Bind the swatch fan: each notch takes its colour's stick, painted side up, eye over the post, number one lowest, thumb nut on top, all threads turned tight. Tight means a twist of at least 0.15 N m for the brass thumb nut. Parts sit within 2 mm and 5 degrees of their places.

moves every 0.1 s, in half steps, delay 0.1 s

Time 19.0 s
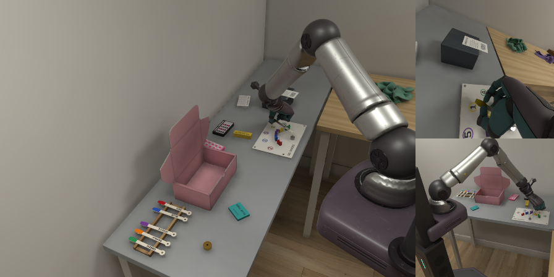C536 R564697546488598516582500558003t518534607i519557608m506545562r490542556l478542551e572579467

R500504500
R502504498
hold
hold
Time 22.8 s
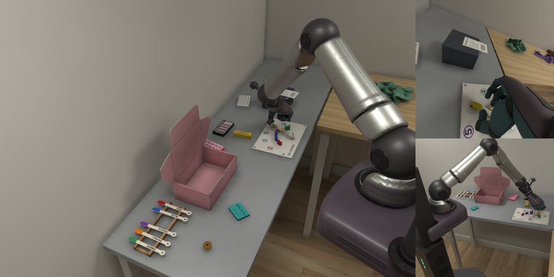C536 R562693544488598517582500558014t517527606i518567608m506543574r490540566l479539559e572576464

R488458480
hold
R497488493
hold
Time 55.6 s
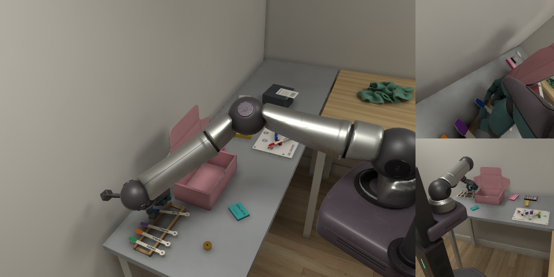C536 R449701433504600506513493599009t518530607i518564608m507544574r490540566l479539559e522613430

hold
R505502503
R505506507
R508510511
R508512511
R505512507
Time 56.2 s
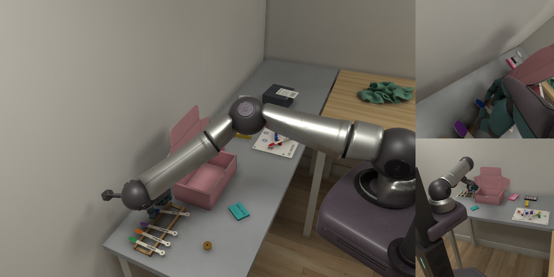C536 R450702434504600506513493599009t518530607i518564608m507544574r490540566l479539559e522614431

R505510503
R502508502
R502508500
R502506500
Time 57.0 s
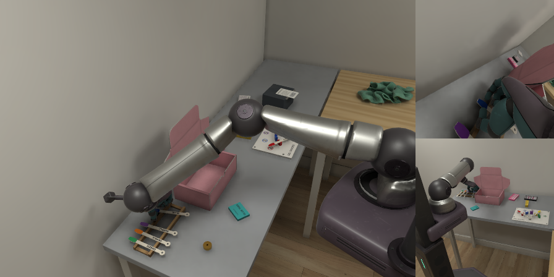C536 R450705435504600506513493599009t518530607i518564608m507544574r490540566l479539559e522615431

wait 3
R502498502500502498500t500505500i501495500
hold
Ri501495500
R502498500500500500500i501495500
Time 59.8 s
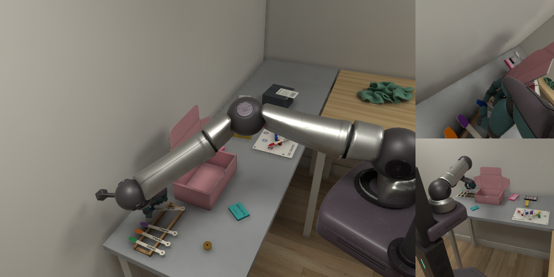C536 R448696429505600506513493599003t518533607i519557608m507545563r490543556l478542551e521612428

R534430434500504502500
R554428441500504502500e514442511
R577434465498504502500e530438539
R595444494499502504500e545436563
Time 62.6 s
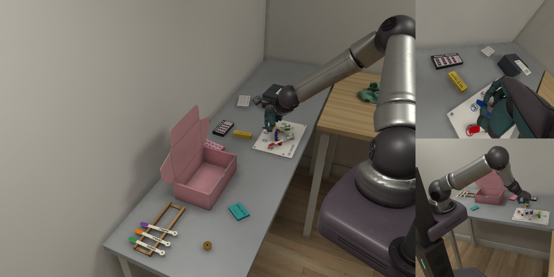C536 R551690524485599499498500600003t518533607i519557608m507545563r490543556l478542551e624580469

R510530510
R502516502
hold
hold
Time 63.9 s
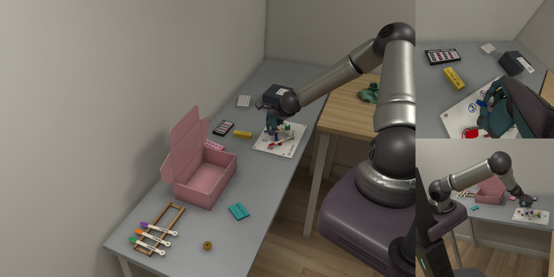C536 R553695526485599500498500600003t518533607i519557608m507545563r490543556l478542551e625586472

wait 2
R500504498502500502500
R500508498507502503500
R500512498
R500512498
R498508498
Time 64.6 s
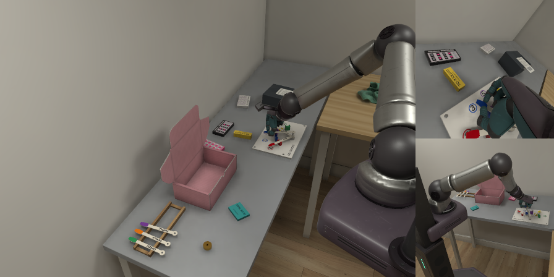C536 R553697526484599502498498600003t518533607i519557608m507545563r490543556l478542551e626588472

R497508496
hold
R500504498
hold
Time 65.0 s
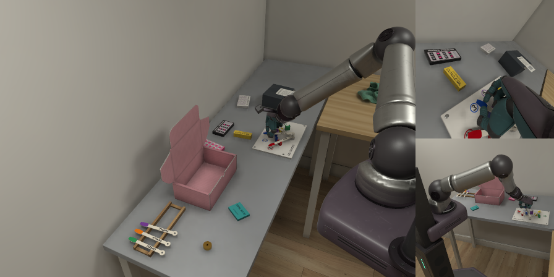C536 R553698526483599503499497600003t518533607i519557608m507545563r490543556l478542551e626589473

hold
hold
R502502498498498500500
R502506498494498501500
R502510498
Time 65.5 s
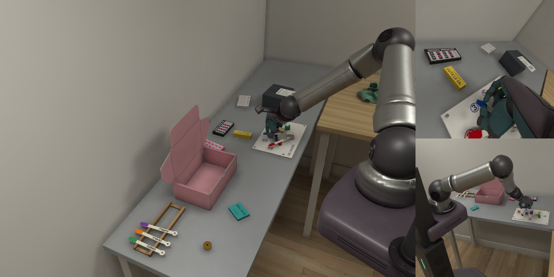C536 R553699526483599502498497600003t518533607i519557608m507545563r490543556l478542551e626590473

R502512498
R500512498
R500512498
R500510498
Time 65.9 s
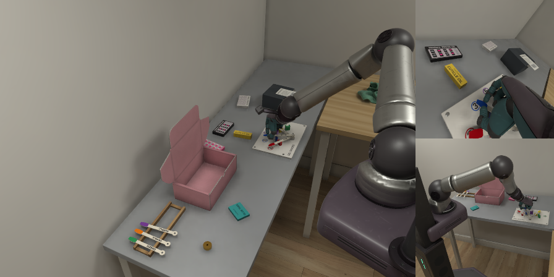C536 R553701526483599500498500600003t518533607i519557608m507545563r490543556l478542551e626591474

hold
hold
hold
hold
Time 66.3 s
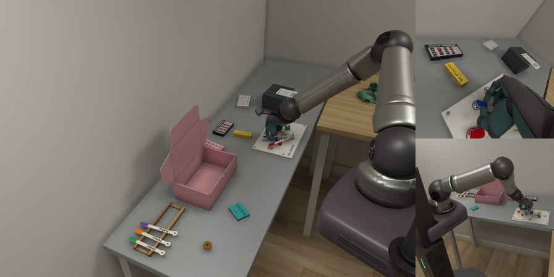C536 R553702526483599500498500600003t518533607i519557608m507545563r490543556l478542551e626592474

Rt500503499i500497499
Rt499500500i500499500
Rt500498500i500502500
Rt500495500i500505500
Ri500506500m500500501
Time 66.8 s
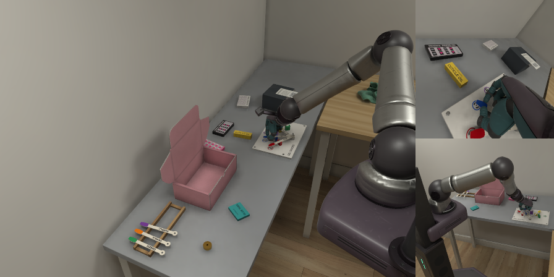C536 R553702526483599500498500600003t517533607i518557609m507545563r490543556l478542551e626592474

Rt500499500i499505500m500499505r500499502l500499501
Ri499502499m500499506r500498506l501498505
Rm499500506r500498505l500498504
Rm499500506l501498506
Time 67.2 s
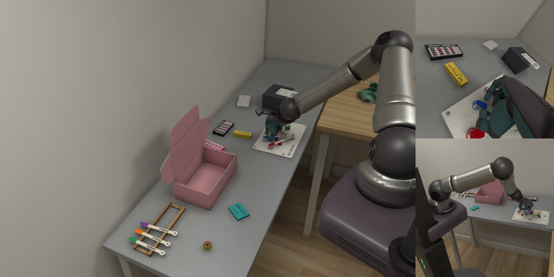C536 R553702526483599500498500600009t517530607i518564608m507544567r490542558l478541552e626592474

Rm500500505r500498503
R500492498m500499504r500498503l501500504
R499480496m500500502r500499503l500500502
R493464487500494498500
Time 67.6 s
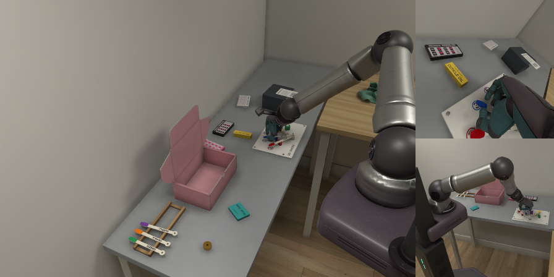C536 R553702526483599500498500600008t517530607i518564608m506544573r491539563l479539558e626592474

R482446471500486498500m500500501r500501501l500500501
R465432448500472498500r500501501
R446426419500458498500
R431426395500446498500r500501501
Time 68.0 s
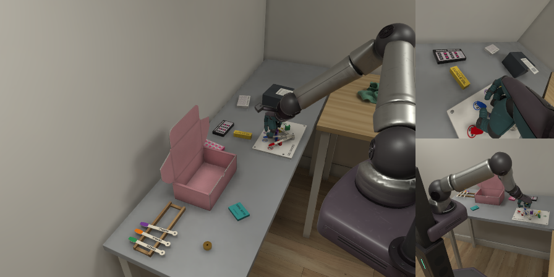C536 R550695522484599499492500600008t517530607i518564608m506543574r491540565l479539559e625585471

R417434375499438496500
R408448363501434496500
R403460356501432496500
R401472354501430496500
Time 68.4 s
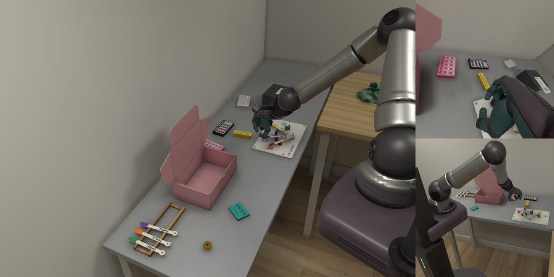C536 R539685505487599494462500592008t517530607i518564608m506543574r491540566l479539560e621574466

R403478354501430496500
R400484352501428496500
R400486352501428496500
R398490353503428495500e393468482
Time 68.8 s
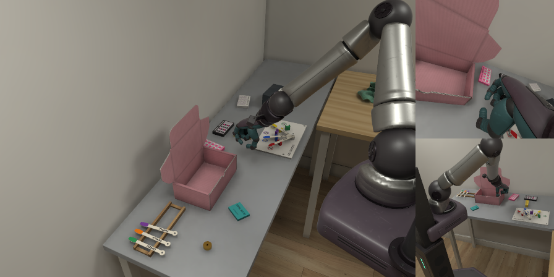C536 R523681482492599491430501572008t517530607i518564608m506543574r491541566l479539560e612568465

R398492353503428495500e381466472
R396494353503426495500e368464460
R396496353504426497500e356460440
R403496364506432497500e358462428
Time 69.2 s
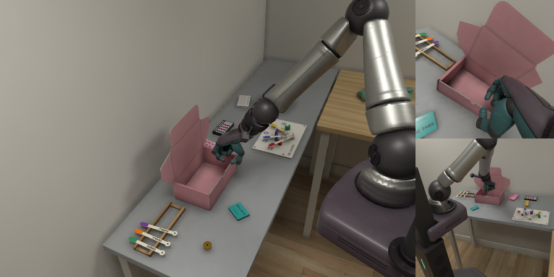C536 R507680459499600491408503539008t517530607i518564608m506543574r491541566l479539560e595563461

R415496384506442499500e396490459
R425496405504450501500e440528505
R433498417504454501500e467558541
R419500410504446499500e466596566
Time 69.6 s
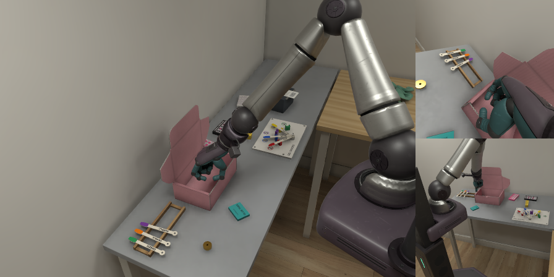C536 R492679440503600494400504506008t517530607i518564608m506543574r491541566l479539560e576561454

R401502397504436499500
R379506391504428499500
R367512393504422501500
R360524405504420501500e380684513
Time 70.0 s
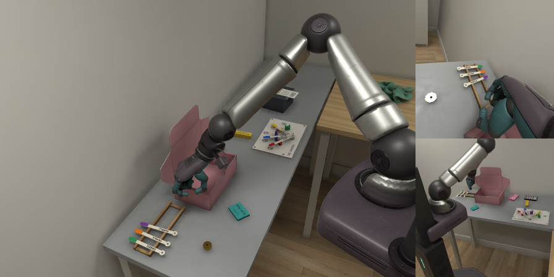C536 R478680425505600498403505475008t517530607i518564608m506543574r491541566l479539560e569578464

R356540416505420503500e370690482
R359558431503422504500
R365574446503424504500
R385582465502432502500
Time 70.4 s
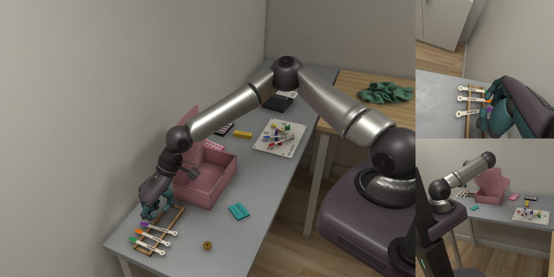C536 R455685411505600502423505437008t517530607i518564608m506543574r491541566l479539560e549606464

R408580477500442502500
R437566490500458502500
R460546495500472502500
R480526500500484502500
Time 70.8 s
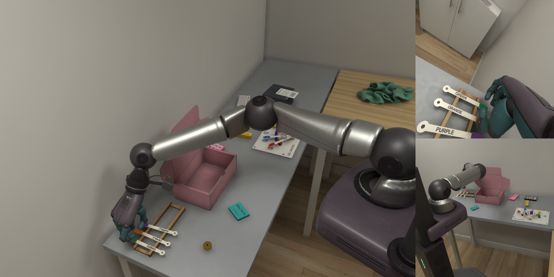C536 R438697406504600504448505415008t517530607i518564608m506543574r491541566l479539560e532626448

hold
hold
R500500500
hold
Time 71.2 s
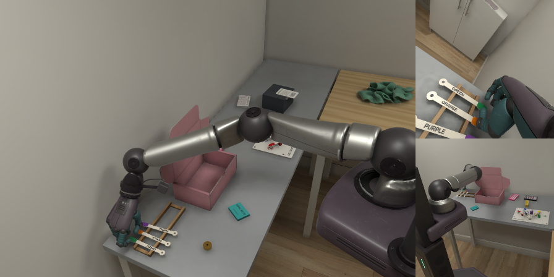C536 R435701406503600504454505411008t517530607i518564608m506543574r491541566l479539560e529629443

hold
R502500502500500502500
R504504501
R504510501
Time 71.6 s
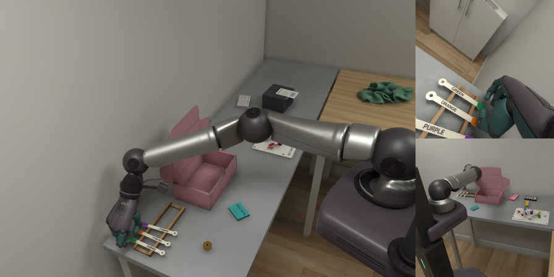C536 R435701406503600504454505411008t517530607i518564608m506543574r491541566l479539560e529630443

R504514501
R502514500
R502512500
R502510500
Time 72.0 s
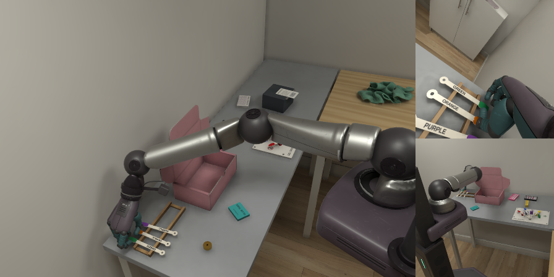C536 R435703407502600504454505411008t517530607i518564608m506543574r491541566l479539560e529631443

R502508502
hold
hold
hold
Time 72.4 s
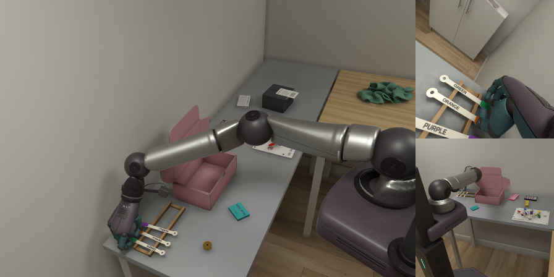C536 R435705407502600504454505411008t517530607i518564608m506543574r491541566l479539560e529632442

hold
hold
R504498499
R506498501
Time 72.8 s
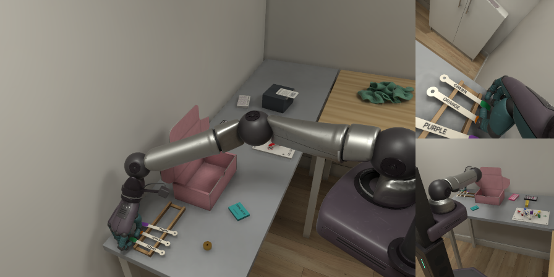C536 R435705407502600504454505411008t517530607i518564608m506543574r491541566l479539560e529632442

hold
hold
hold
hold
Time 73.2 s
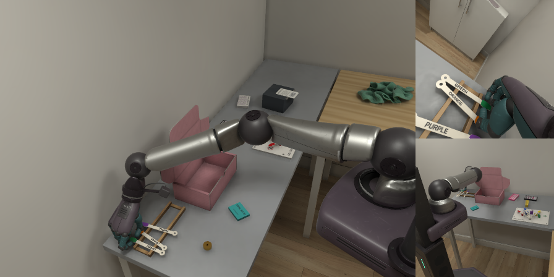C536 R435705407502600504454505412008t517530607i518564608m506543574r491541566l479539560e529632443

R502498500502502500500t500505499i501495500
R502496498
Rt500504500
R502496498t500502500i500495500
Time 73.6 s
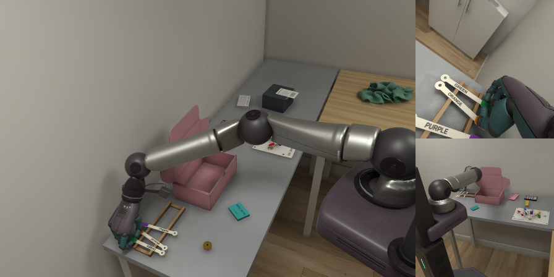C536 R435705407502600505453506412003t517534606i518560608m506543574r491541566l479539560e529631443

Rt500498499i500499499
R502498500t500501498i500497498m500500498r499500498l500500498
Rt501503497i501497497m500500497r499500497l501500497
Rm500500497
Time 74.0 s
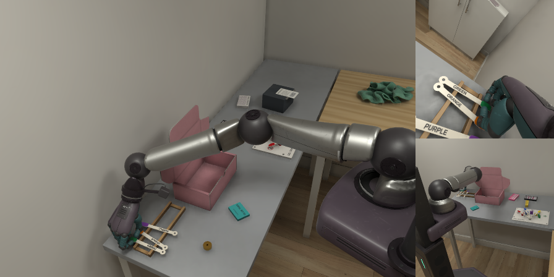C536 R435705407502600505453506412003t517533606i518558607m506543573r490541565l479539559e529631443

R502492500t501504498i501496498m500500497r500500497l501501497
R502484500m500500497r500500497
R502472500m500500497l500500498
R502462502m500500497r500500497l500500498
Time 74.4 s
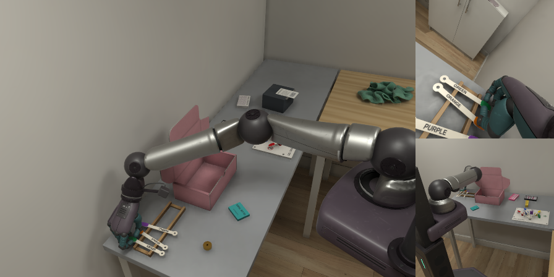C536 R435704407502600505453506412002t518534606i519559607m506543569r490540561l479540555e529631443

R504462499
R504468499t500504498m500500497r500501497l500501498e501492504
hold
R502488500m500500497r500501498l500501498
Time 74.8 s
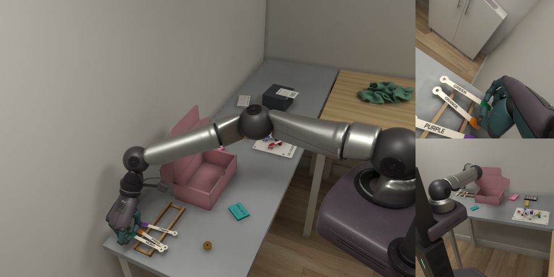C536 R435698407502600505453506412002t518534606i519559607m506544566r490541558l478541553e529628444

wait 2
Rm500501499r500501499l500501499
hold
R504496501
R511488502500502500500
